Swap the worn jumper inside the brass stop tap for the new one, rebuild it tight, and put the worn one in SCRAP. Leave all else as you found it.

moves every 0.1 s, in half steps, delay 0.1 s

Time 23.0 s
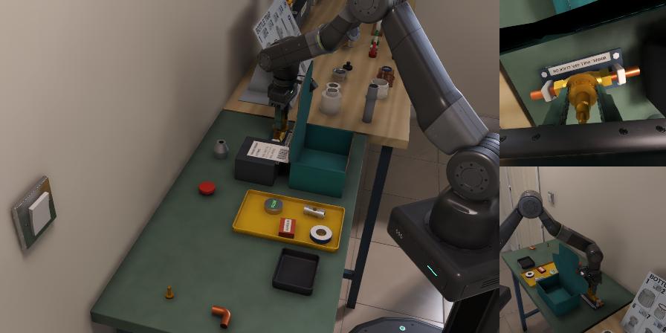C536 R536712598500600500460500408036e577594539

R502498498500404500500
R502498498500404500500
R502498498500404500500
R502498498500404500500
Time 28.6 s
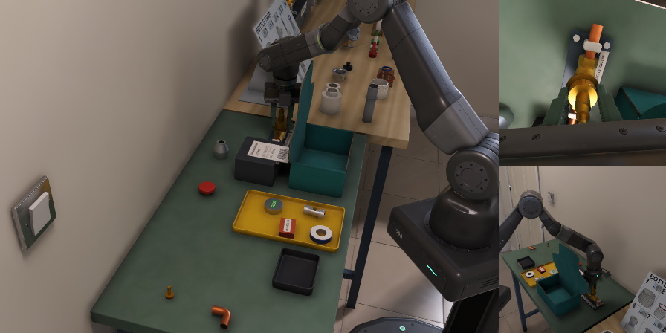C536 R536711598500600500599500511036e577594539

R501498496500488500500
hold
hold
R502498500
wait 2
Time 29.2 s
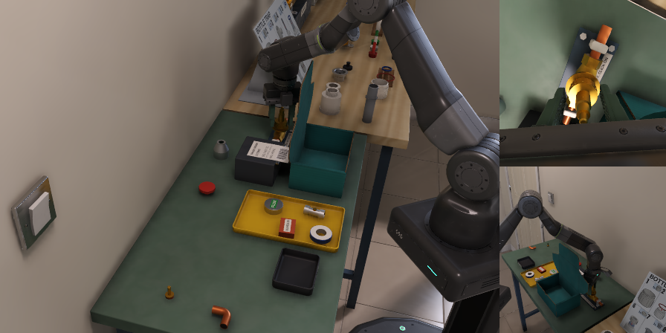C536 R536711598500600500598500520046e577594539

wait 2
R502498498500538500500
R502498498500578500500
R502498498500594502500
R502498500500596502500
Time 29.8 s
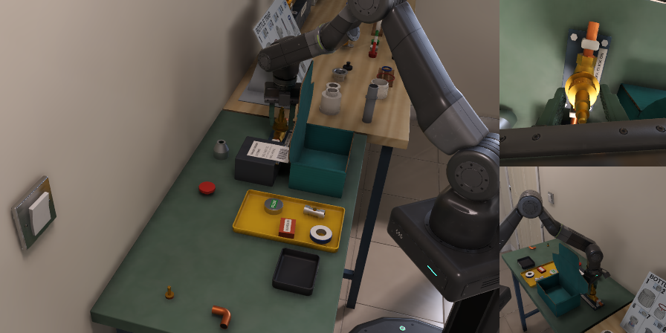C536 R536711598500600500600500492046e577593539

R502498500500594500500
R502500498500594500500
R500500498500594500500
R502498498500594500500
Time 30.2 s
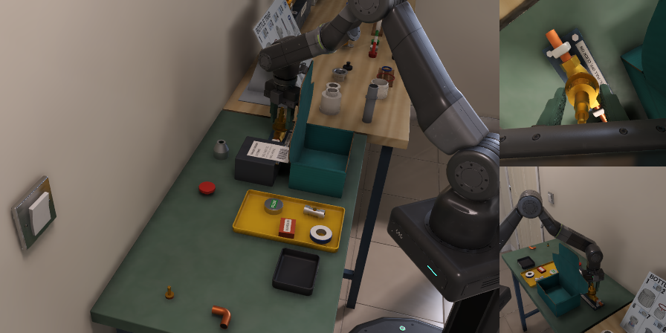C536 R536711598500600500570500428046e577593539

R502498500500594500500
R502498500500596500500
R502498498500596500500
R502498498500590500460
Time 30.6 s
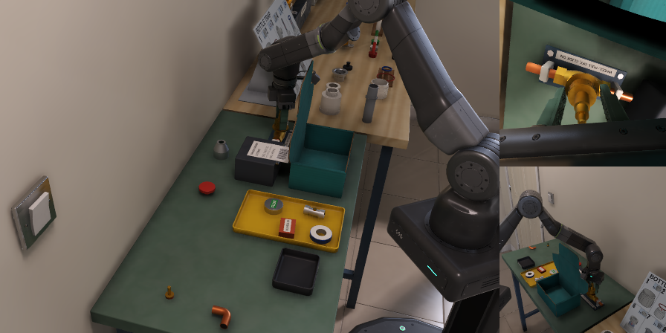C536 R536711598500600500505500400046e577593539

R502498498500562500460
R502500500500532500460
R502500498500512500464
hold
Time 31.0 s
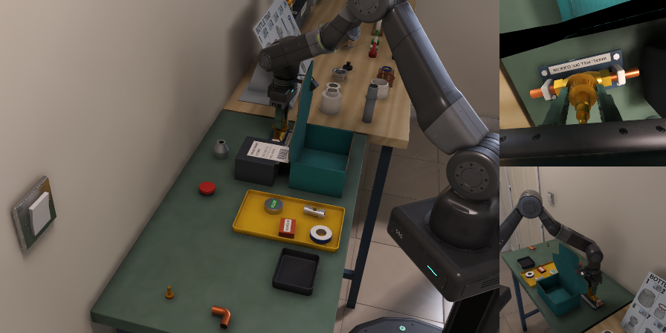C536 R536711598500600500459500409036e577593539

hold
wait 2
R502500498500460500500
R502498498500420500500
R501498496500406500500
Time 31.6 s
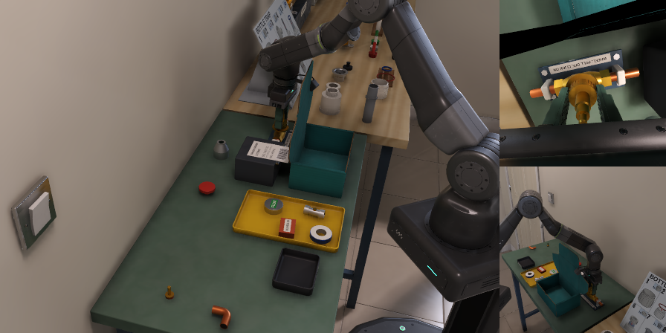C536 R536711598500600500468500405036e577593539

R501498496500406500500
R501498496500406500500
R501498496500406500500
R501498496500406500500
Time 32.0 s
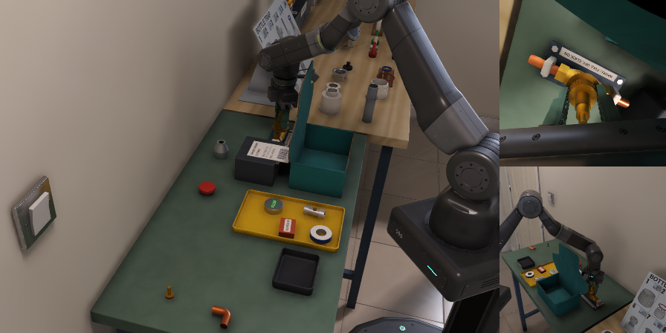C536 R536711598500600500538500407036e577593539

R501498496500406500500
R501498496500404500500
R501498496500404500500
R501498496500406500500
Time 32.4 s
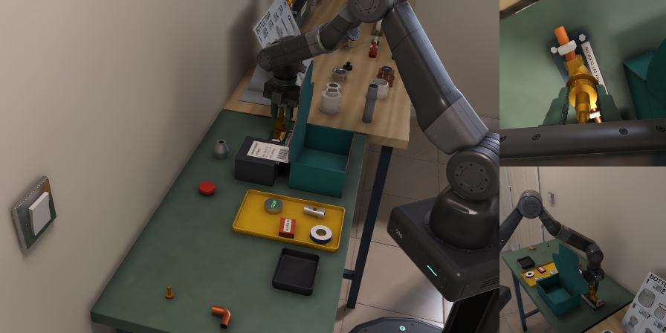C536 R536711598500600500589500455036e577593539

R501498496500410500510
R501498496500436500500
R501498496500468500500
R502496498500488500500
